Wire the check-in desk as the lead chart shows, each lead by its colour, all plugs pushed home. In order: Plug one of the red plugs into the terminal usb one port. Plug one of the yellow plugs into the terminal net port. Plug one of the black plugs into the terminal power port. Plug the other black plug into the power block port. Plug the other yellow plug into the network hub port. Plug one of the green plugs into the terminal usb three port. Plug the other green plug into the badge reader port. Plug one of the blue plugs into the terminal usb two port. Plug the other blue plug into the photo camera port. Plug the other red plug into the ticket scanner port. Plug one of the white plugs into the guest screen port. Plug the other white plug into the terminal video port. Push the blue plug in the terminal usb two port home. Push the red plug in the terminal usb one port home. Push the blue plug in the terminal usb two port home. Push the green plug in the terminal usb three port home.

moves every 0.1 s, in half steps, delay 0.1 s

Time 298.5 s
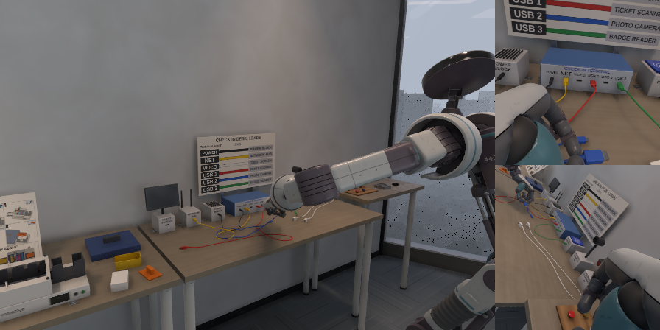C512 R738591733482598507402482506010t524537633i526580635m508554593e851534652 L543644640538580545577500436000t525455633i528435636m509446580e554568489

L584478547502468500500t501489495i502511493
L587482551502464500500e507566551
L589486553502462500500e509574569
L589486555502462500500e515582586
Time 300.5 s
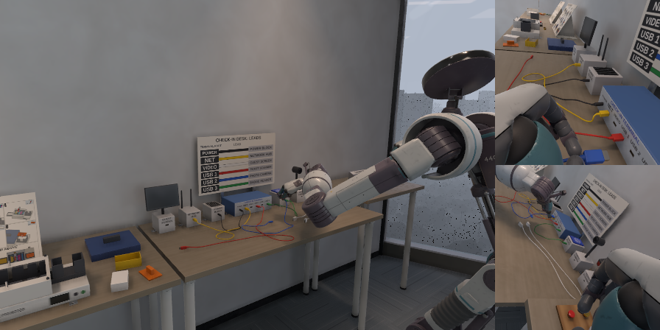C512 R738591733483598507402482506010t524537633i526580635m508554593e851534652 L546637684459577550577500563000t524454633i528435636m509444579e577611564

L447560531500490502500e520504536
L463554526e518504526
L478540518e512504517
L489526511e507502511
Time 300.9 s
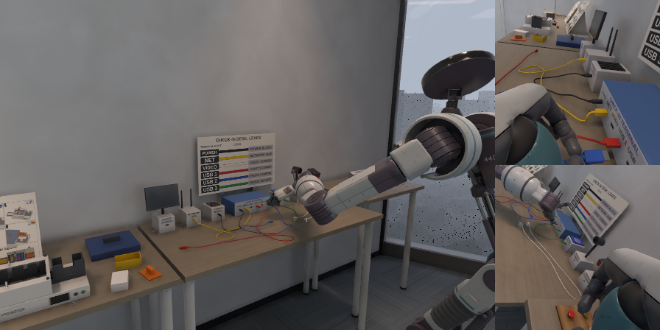C512 R737591733483598507402482506010t524537633i526580635m508554593e851534652 L536648689455576547572501569000t524454633i528435636m509444579e580612569

L495514508t501490495i502510494
Lt501493497i502507496m500500499
Lt501495498i501506497
hold
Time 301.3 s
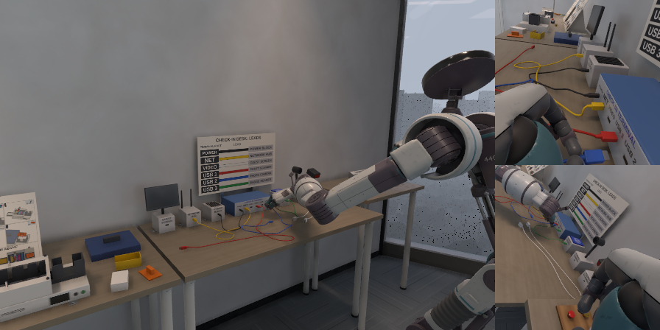C512 R737591733482598507402482506010t524537633i526580635m508554593e851534652 L534651691455576547573501569000t524454633i528435636m509444578e581612571

hold
L500500502506502499500t501495498i501505497m500500501
L500500502512508497500t501496498m500501502
L500500504515510495500m500501503
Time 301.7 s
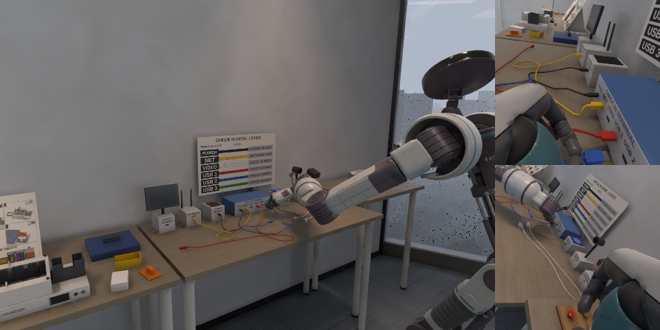C512 R738591733482598507402482506010t524537633i526580635m508554593e851534652 L534651691456575550574498567000t524454634i528435636m509444578e580613568

L499498508515510495500
L501496510510508497500m500500503
L503496508
hold
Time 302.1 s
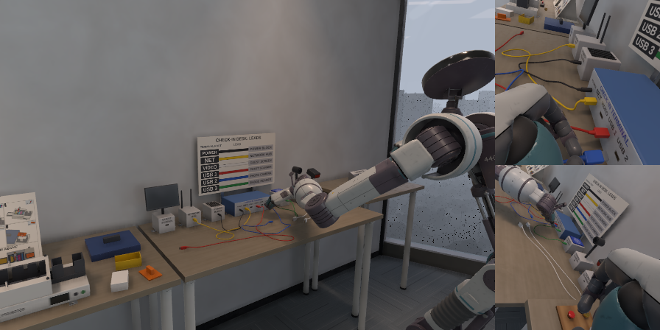C512 R737591733482598507402482506010t524537633i526580635m508554593e851534652 L534651693462572558578491562000t524454633i528435636m509445581e580614565

hold
hold
hold
L498500504
L495498506
